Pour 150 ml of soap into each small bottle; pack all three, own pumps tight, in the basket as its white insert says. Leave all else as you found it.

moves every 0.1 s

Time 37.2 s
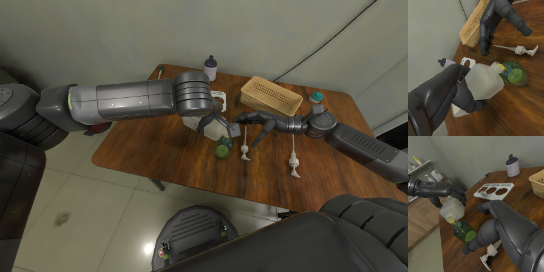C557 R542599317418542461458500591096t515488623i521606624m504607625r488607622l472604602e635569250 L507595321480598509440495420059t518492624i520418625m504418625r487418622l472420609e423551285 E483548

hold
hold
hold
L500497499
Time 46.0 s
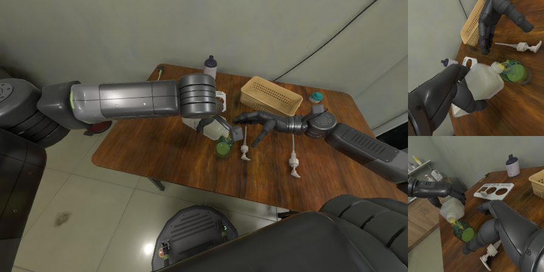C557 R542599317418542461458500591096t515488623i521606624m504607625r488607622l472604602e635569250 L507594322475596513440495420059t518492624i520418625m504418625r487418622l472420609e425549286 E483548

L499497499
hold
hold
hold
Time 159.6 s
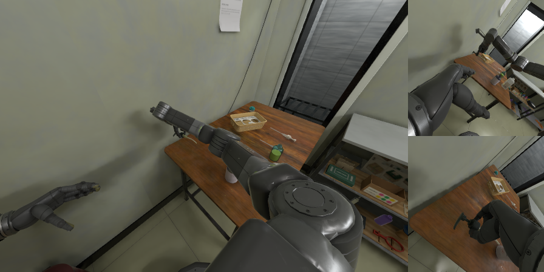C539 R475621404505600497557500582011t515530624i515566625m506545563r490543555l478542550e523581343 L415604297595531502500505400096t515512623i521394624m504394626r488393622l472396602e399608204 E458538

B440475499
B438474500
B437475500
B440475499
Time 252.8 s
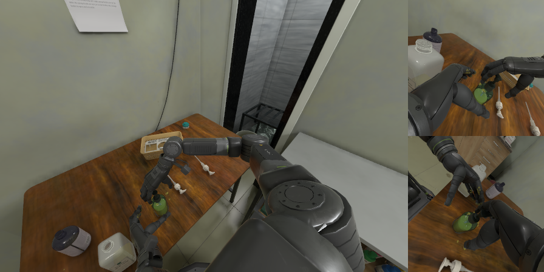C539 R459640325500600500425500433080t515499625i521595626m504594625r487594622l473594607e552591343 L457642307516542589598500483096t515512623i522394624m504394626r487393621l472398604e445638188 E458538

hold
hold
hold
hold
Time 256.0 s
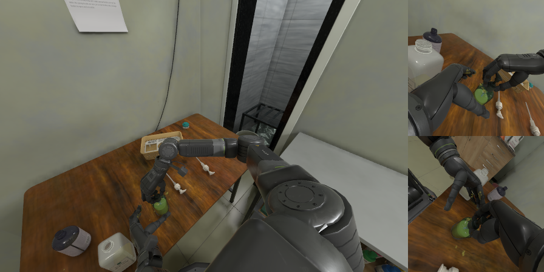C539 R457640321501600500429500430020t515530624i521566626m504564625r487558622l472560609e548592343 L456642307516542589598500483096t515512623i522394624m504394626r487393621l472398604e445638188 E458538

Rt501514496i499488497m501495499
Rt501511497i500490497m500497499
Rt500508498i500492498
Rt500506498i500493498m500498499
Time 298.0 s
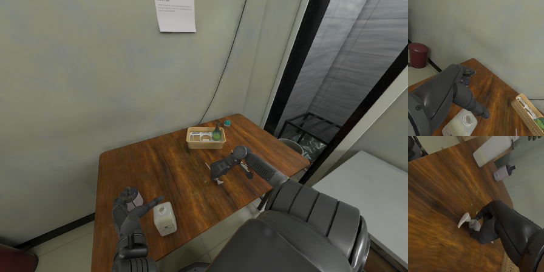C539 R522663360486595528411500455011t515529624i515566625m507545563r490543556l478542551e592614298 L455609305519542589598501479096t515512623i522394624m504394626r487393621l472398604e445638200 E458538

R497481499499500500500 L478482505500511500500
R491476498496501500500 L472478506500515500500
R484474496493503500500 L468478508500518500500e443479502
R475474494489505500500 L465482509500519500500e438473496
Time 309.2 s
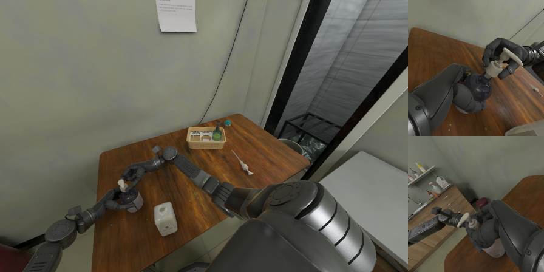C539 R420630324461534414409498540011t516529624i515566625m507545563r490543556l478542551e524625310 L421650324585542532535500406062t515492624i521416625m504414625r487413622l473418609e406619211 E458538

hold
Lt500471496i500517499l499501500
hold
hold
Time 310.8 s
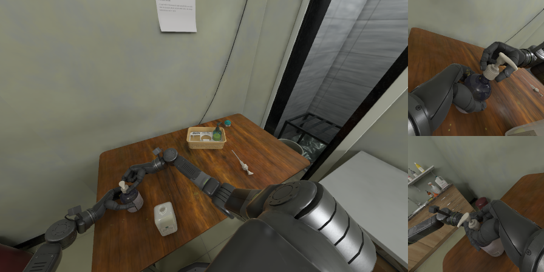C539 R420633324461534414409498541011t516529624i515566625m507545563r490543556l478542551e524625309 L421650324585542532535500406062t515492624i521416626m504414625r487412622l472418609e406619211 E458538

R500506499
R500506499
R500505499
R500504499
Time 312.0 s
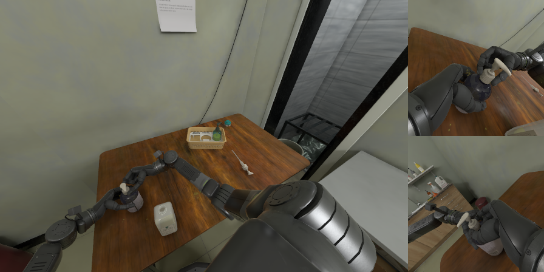C539 R420636324461533414409498541011t516529624i515566625m507545563r490543556l478542551e523626309 L421650324585542532535500406062t515492624i521416626m504414625r487412622l472418609e406619211 E458538

hold
hold
hold
hold
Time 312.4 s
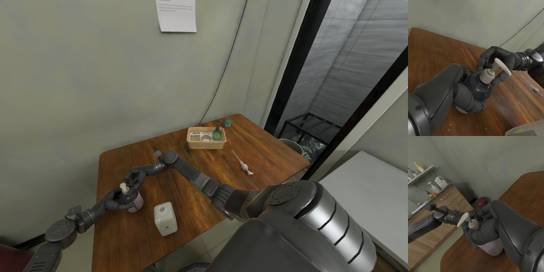C539 R420636324461533414409498541011t516529624i515566625m507545563r490543556l478542551e523626308 L421650324585542532535500406062t515492624i521416626m504414625r487412622l472418609e406619211 E458538

Re504497505 Lt502471496
Re510493514
Re514490520
Re514488522
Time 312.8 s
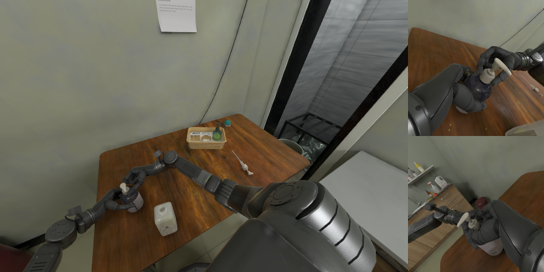C539 R420636324461534414409498541011t516529624i515566625m507545563r490543556l478542551e526623313 L421651324585542532535500406062t515492624i521416626m504414625r487412622l472418609e406619211 E458538

Rt499519494e513486522
Re512485522
Re510485521
Re508485519
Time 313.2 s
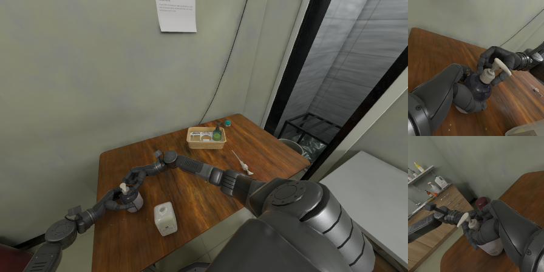C539 R424637324460533414409498541011t515529624i515566625m507545563r490543556l478542551e535618322 L425651324585542531535500406062t515492624i521416626m504414625r487412622l472418609e410619212 E458538

hold
hold
hold
Rt500516495i503484495
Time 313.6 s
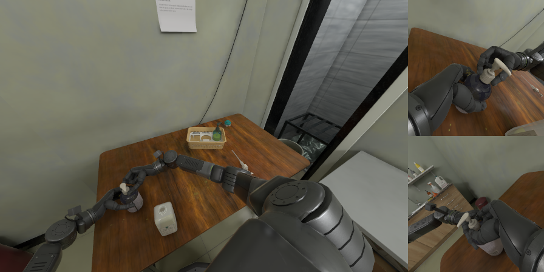C539 R424637324460533414409498541011t515529624i515566625m507545563r490543556l478542551e536616324 L425651324585543531535500406062t515492624i521416626m504414625r487412622l472418609e410619212 E458538

Rt500506499i501494499
Rt500499500i500501500
Ri499501500
Rt499498500i499502500
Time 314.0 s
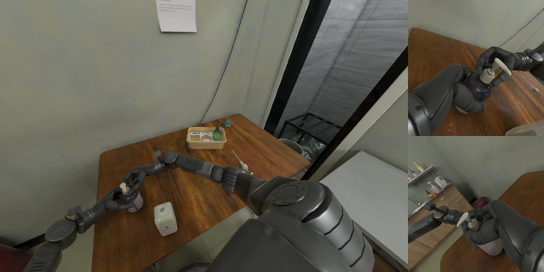C539 R425637324460534415409498541014t516527624i515568625m507545563r490543556l478542551e537616324 L425651324585542531535500406062t515492624i521416626m504414625r487412622l472418609e410619212 E458538

R501499499t500498500i500502500
R502497503t499494500i500505500m500500501r500499501l500500501
R504495507t500489500i500511500m500499505r500498504l500498504
R507491513t500487500i500511500m500498507r500499503l500499503
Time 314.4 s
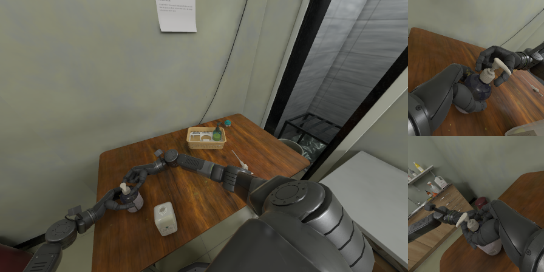C539 R421636326461534414409499541025t515519624i515576625m507544566r490542558l478541553e532615324 L421650324585542532535500406062t516492624i521416626m504414625r487412622l472418609e406619211 E458538

R509486518501499501500m500499507r500499506l501498505e502490510
R508480519502496502500m500500506l500500503e498486513
R505475517504493503500t500499500l500500503
R500468511505490504500t500495500i500505500m500501503r500500502l500500502
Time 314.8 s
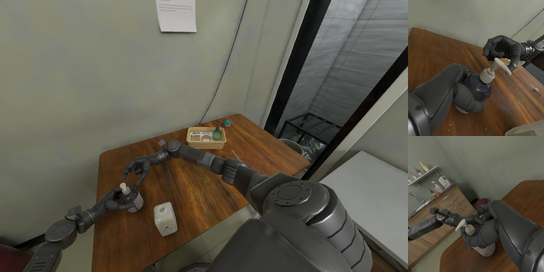C539 R428628333465536413407494536035t515512624i515581625m507543573r490541563l478540557e536611329 L425651324585542531535500406062t516492624i521416626m504414625r487413622l472418609e410619211 E458538

R496463506507487506500t500489500i500511500r500500502
R493459501508484507500t500487500i500513500r500500502
R492459499508483507500t500491500l501500501
R491458498508483507500r500499501
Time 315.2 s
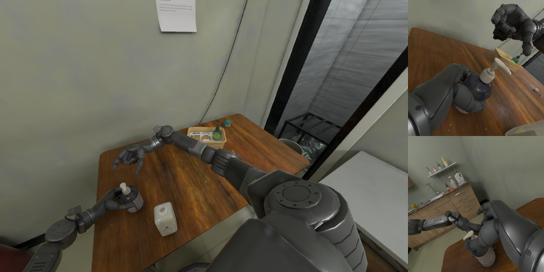C539 R426613334480542412402483513054t515500624i515594625m507544574r490541565l479540559e526603333 L426651324585542531535500406062t516492624i521416626m504414625r487413622l472418609e410619211 E458538

R491458498509483507500r500499501
R491458498509483507500l500499501
R491458497509483507500
R491459496509483507500
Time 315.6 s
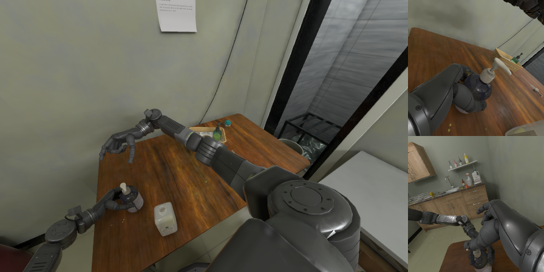C539 R419596333497552415405473487055t515499624i515595625m507544574r490540566l479539560e507589335 L421650324585542532535500406062t516492624i521416626m504414625r487413622l472418609e407619211 E458538

R493461495509484508500
R496467493510486508500
R500474489511487509500
R504484484512489511500e501492503
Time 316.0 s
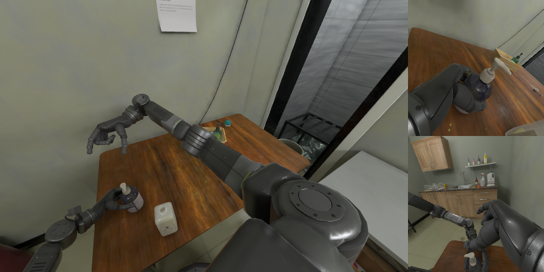C539 R418585331506564423413466465055t515499624i515595625m507544574r490540566l479539560e497576335 L421651324585542532535500406062t516492624i521416626m504414625r487413622l472418609e407619211 E458538

R508492479513491512500
R512498477514493513500
R514500475514494513500
R514502474514494513500
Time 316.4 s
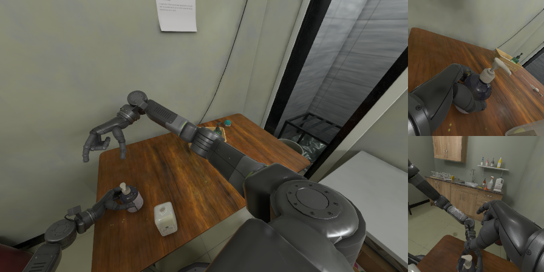C539 R422584322500578438424459449055t515499624i515595625m507544574r490540566l479539560e504580337 L421650323585543532535500406062t516492624i521416626m504414625r487413622l473419609e406619211 E458538

R513503474515495512500
R513503473515495512500
R513503473515495511500
R513504475516494510500
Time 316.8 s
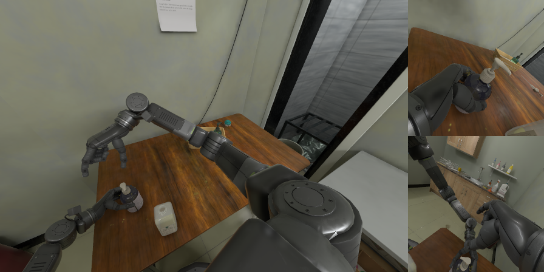C539 R426586313491588453434460437055t515499624i515595625m507544574r490540566l479539560e512586339 L421650324585542532535500406062t516492624i521416626m504414625r487413622l473419609e406619211 E458538

R511507479516494509500 Lt500471496i499517498m500510499
R506514487515492507500
R500521497514491504500
R494529508514489500500
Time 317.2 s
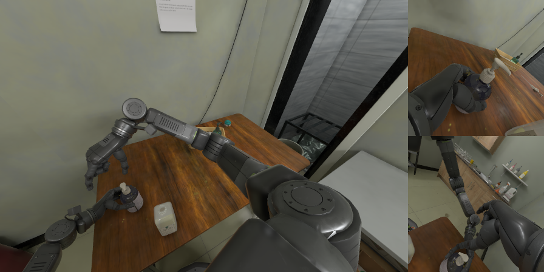C539 R432594310486596474446471421055t515499624i515595625m507544574r490540566l479539560e518588339 L425651324585542531535500406062t515492624i521416626m504414626r487413622l472419609e410619211 E458538

R490535515514487497500
R487539519513486496500
R487540521513486495500e474488493
R488537520512487495500
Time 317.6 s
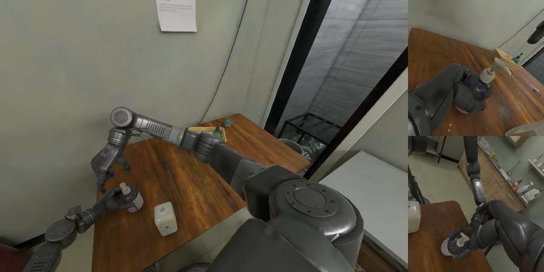C539 R423610318496599490462489408055t515499624i515595625m507544574r490540566l479539560e505585336 L421650324585542532535500406062t515492624i521416626m504414626r487413622l472419609e407619211 E458538

R490531517511489496500
R493522512508492498500
R497513508506495499500
R499506503
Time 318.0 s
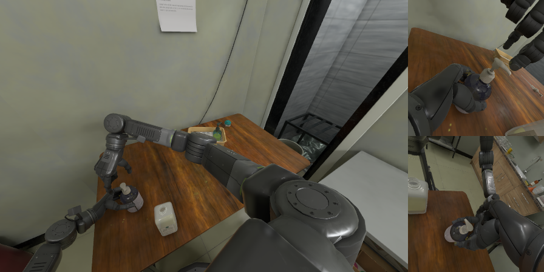C539 R420619323500600500471500404055t515499624i515595625m507544574r490540566l479539560e498582333 L421650324585542532535500406062t515492624i521416626m504414626r487413622l472419609e407619211 E458538

R500502501502499500500
hold
R501498499500500500500
hold
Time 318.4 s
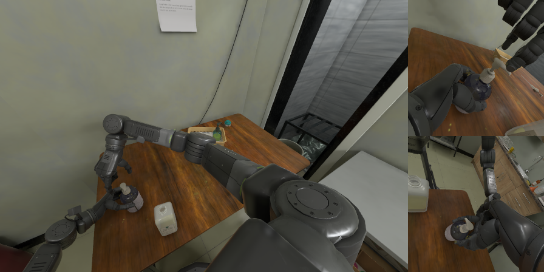C539 R420619323500600500472500404055t515499624i515595625m507544574r490540566l479539560e497582333 L421650324585542532535500406062t515492624i521416626m504414626r487413622l472419609e407619211 E458538

hold
Lt499471496
hold
Rt500499500i501502500m499500505r500500501
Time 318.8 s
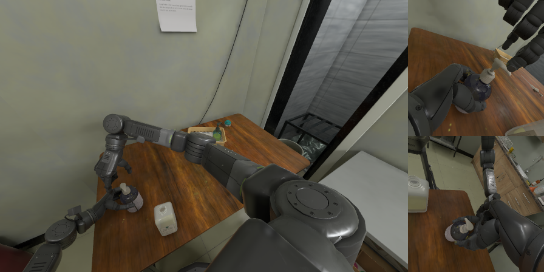C539 R420619323500600500472500404055t515499624i515595625m507544574r490540566l479539560e497582333 L421650324585542532535500406062t515492624i521416626m504414626r487413622l472418609e407619211 E458538

Rt500495500i503506500m499502523r499499515l501498506
Rt500491499i505509499m498525543r498512541l501502528
Rt500490499i505508499m498557544r497547553l497527546
Ri503505499m499559526r498568538l492556539
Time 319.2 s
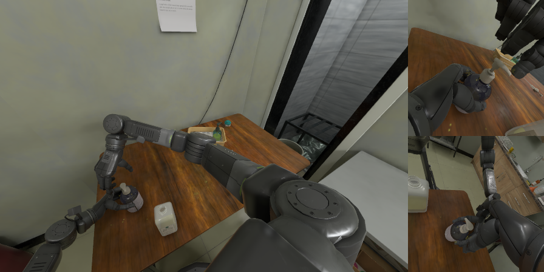C539 R420619323500600500472500404089t515489623i520604624m504581624r488566618l477550600e497582333 L421650324585542532535500406062t515492624i521416626m504414626r487413622l472418609e407619211 E458538

Rm500533507r499549514l492557516
Rm500514499r500525499l497536498
Rr500508498l500514495
Rl501508496
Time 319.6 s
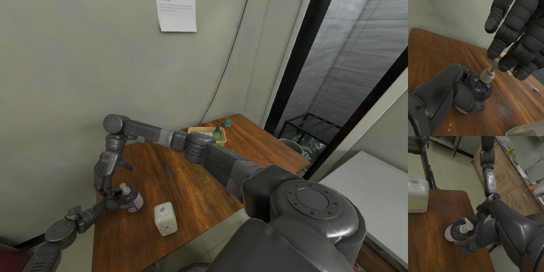C539 R420619323500600500472500404096t515488623i521605624m504605625r487604622l472598605e498582333 L421650324585542532535500406062t515492624i521416626m504414626r487412622l472418609e407619211 E458538

Rl500506497
Rm500501500
hold
hold
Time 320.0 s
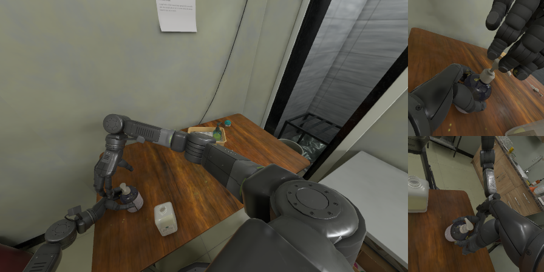C539 R420619323500600500472500404096t515488623i521605624m504606625r487606621l472604602e498582333 L421650324585542532535500406062t515492624i521416626m504414626r487412622l472418609e407619211 E458538

hold
hold
hold
hold
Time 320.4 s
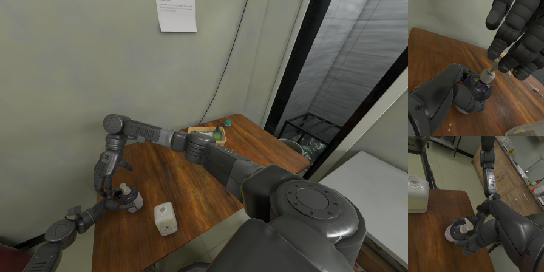C539 R420619323500600500472500404096t515488623i521605624m504606625r487606621l472604602e497582333 L421650324585542532535500406062t515492624i521416626m504414626r487412622l472418609e407619211 E458538

hold
hold
hold
hold
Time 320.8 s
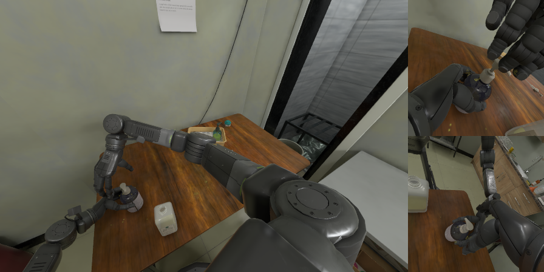C539 R420619323500600500472500404096t515488623i521605624m504606625r487606621l472604602e497582333 L421650324585542532535500406062t515492624i521416626m504414626r487413622l472418609e407619211 E458538

hold
hold
hold
hold
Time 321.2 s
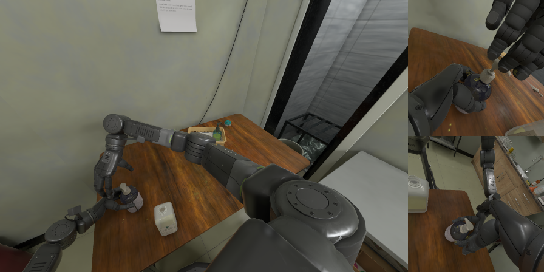C539 R420619323500600500472500404096t515488623i521605624m504606625r487606621l472604602e497582333 L421650324585542532535500406062t515492624i521416626m504414626r487412622l472418609e407619211 E458538

hold
hold
hold
hold
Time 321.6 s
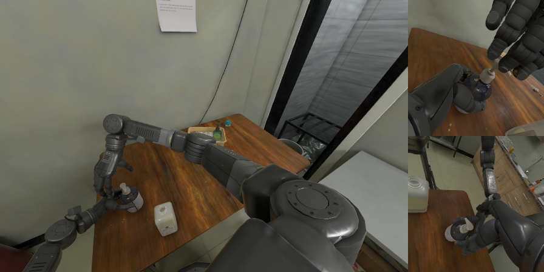C539 R420619323500600500472500404096t515488623i521605624m504606625r487606621l472604602e497582333 L421650324585542532535500406062t515492624i521416626m504414626r487412622l472418609e407619211 E458538

R500501499500499500500t500506501i500496501m500498500r500498500l500499501 Lt501471496
R500504499500498500500t500512501i500488501m500493500r500492500l500495503
R500508499500497500500t500516501i500484501m500488500r500488500l500492504
R501511500500496500500t500513500i500487500m500488500r500488500l500492504
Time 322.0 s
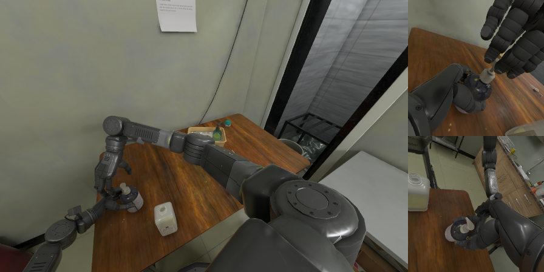C539 R420621323500600500475500403078t515502624i521591625m504597625r487596621l472598606e497583332 L421650324585542532535500406062t515492624i521416626m504414626r487413622l472418609e407619211 E458538

R501513500500496500500t500513500i500488500m500488500r500488500l501492504
R500514500500497500500t500507500i500494500m500488500r500488500l501492503
R500515499500498500500t500508500i500495500m500488500r500489500l500491502
R501514499t500503500i500499500m500501500r500494500l500491501
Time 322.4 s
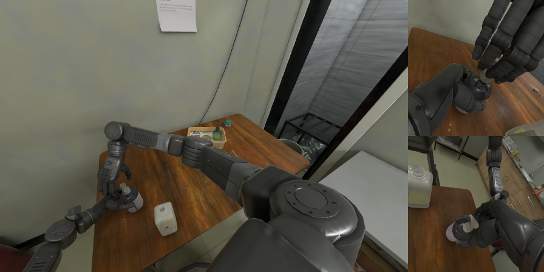C539 R420628323500600500478500402055t515512624i521583625m504583625r487582621l472587609e495584331 L421650324585542532535500406062t515492624i521416626m504414626r487413622l472418609e407619211 E458538

R501514500t501518498i500491499m500499499r500496500l500493500
R501513500t500501500i500498500m500497500l500499500
R501512499t501512499i500493500m500493500r500499500l500499500
R501510499t499493501i500502501m500496501
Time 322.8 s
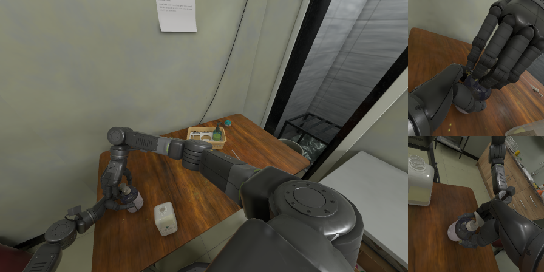C539 R420633323500600500478500402042t516522624i521577625m504580625r487580621l472583609e495587330 L421650324585542532535500406062t515492624i521416626m504414626r487413622l472418609e407619211 E458538

R501507500i500501500
R501504500
hold
hold
